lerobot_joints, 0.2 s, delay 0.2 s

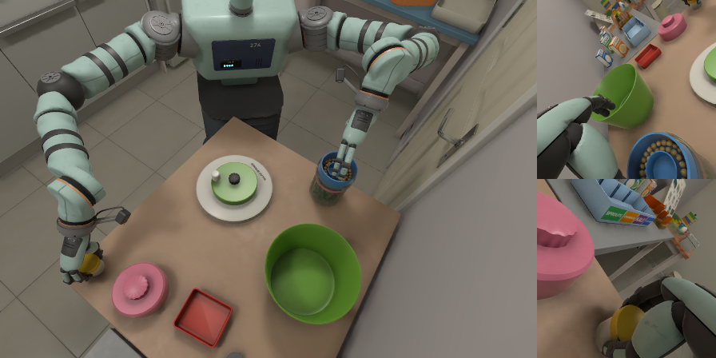R joints 84 70 -62 73 83 -82 80, 690 -416 28, 0 -1 -100, 86 -51 1, 30, tips 13 18 104, 19 59 104, 3 61 104. L joints 104 72 -59 102 116 -87 52, 572 166 188, 0 0 -100, -86 51 0, 81, tips 13 31 89, 18 -110 90, 3 -110 91. Torso joints 143. Base. Camera 900 -104 687, -49 16 -86, 18 98 8
{"right_j1.pos": 83.7, "right_j2.pos": 70.1, "right_j3.pos": -61.6, "right_j4.pos": 72.5, "right_j5.pos": 82.7, "right_j6.pos": -81.9, "right_j7.pos": 80.4, "right_grip.pos": 37, "right_thumb_x.pos": 12.9, "right_thumb_y.pos": 17.6, "right_thumb_z.pos": 103.9, "right_index_x.pos": 18.5, "right_index_y.pos": 58.6, "right_index_z.pos": 104.5, "right_middle_x.pos": 3.0, "right_middle_y.pos": 61.0, "right_middle_z.pos": 104.2, "left_j1.pos": 103.8, "left_j2.pos": 72.5, "left_j3.pos": -58.7, "left_j4.pos": 102.1, "left_j5.pos": 116.0, "left_j6.pos": -86.8, "left_j7.pos": 51.9, "left_grip.pos": 100, "left_thumb_x.pos": 12.7, "left_thumb_y.pos": 30.9, "left_thumb_z.pos": 89.0, "left_index_x.pos": 17.6, "left_index_y.pos": -110.1, "left_index_z.pos": 89.9, "left_middle_x.pos": 3.3, "left_middle_y.pos": -110.5, "left_middle_z.pos": 91.0, "t1.pos": 142.8, "forward.pos": 0.0, "left.pos": 0.0, "turn_left.pos": 0.0}

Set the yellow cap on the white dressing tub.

{"right_j1.pos": 82.8, "right_j2.pos": 69.3, "right_j3.pos": -61.8, "right_j4.pos": 71.4, "right_j5.pos": 82.3, "right_j6.pos": -80.7, "right_j7.pos": 79.7, "right_grip.pos": 18, "right_thumb_x.pos": 16.4, "right_thumb_y.pos": 50.5, "right_thumb_z.pos": 91.6, "right_index_x.pos": 17.0, "right_index_y.pos": 39.3, "right_index_z.pos": 98.4, "right_middle_x.pos": 3.9, "right_middle_y.pos": 48.0, "right_middle_z.pos": 100.3, "left_j1.pos": 104.0, "left_j2.pos": 72.0, "left_j3.pos": -58.8, "left_j4.pos": 101.6, "left_j5.pos": 116.0, "left_j6.pos": -87.0, "left_j7.pos": 51.9, "left_grip.pos": 100, "left_thumb_x.pos": 12.6, "left_thumb_y.pos": 30.9, "left_thumb_z.pos": 88.6, "left_index_x.pos": 17.8, "left_index_y.pos": -109.6, "left_index_z.pos": 90.0, "left_middle_x.pos": 3.4, "left_middle_y.pos": -110.5, "left_middle_z.pos": 90.9, "t1.pos": 142.1, "forward.pos": 0.0, "left.pos": -0.2, "turn_left.pos": 0.0}
